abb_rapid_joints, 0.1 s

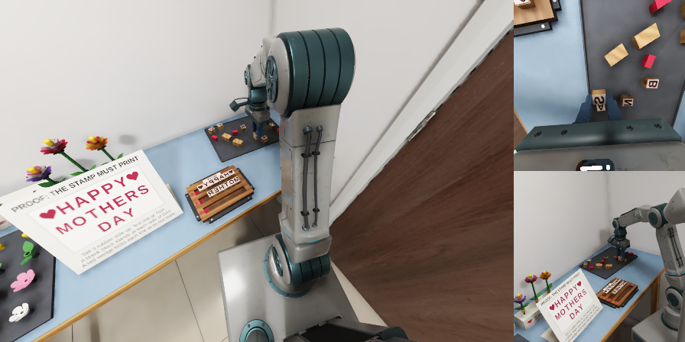R joints 1 18 -4 101 2 61 -109, 537 -32 67, 0 1 -100, 97 23 0, 23. Torso joints 327. Camera -4 129 531, 59 -18 -79, -28 -96 0
MoveAbsJ [1.0,17.9,-3.8,101.1,1.7,60.9,-108.9], vmax, fine, tool0;
g_MoveTo 22.8;
Set_torso [326.8];

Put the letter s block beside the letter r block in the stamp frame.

MoveAbsJ [-1.9,15.4,-5.0,102.6,2.0,62.3,-96.4], vmax, fine, tool0;
g_MoveTo 0.0;
